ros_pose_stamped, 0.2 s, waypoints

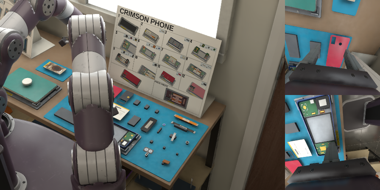R 348 44 39, 0 0 -100, -100 1 0, 0. L 526 217 67, 0 0 -100, 100 -2 0, 78. Base. Camera -397 -586 1066, 63 38 -67, 52 -85 1
right_pose: {position: {x: 0.3482, y: 0.0440, z: 0.0390}, orientation: {x: -0.705, y: 0.709, z: 0.001, w: 0.002}}
right_gripper: {position: 0.0000}
left_pose: {position: {x: 0.5260, y: 0.2173, z: 0.0667}, orientation: {x: 0.715, y: 0.699, z: -0.001, w: 0.001}}
left_gripper: {position: 0.0782}
base: {forward: 0.0000, left: 0.0000, turn_left: 0.000}

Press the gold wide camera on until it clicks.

right_pose: {position: {x: 0.3494, y: 0.0209, z: 0.0481}, orientation: {x: -0.701, y: 0.713, z: 0.001, w: 0.004}}
right_gripper: {position: 0.0200}
left_pose: {position: {x: 0.5258, y: 0.2168, z: 0.0673}, orientation: {x: 0.715, y: 0.699, z: -0.001, w: 0.001}}
base: {forward: 0.0001, left: -0.0007, turn_left: 0.000}
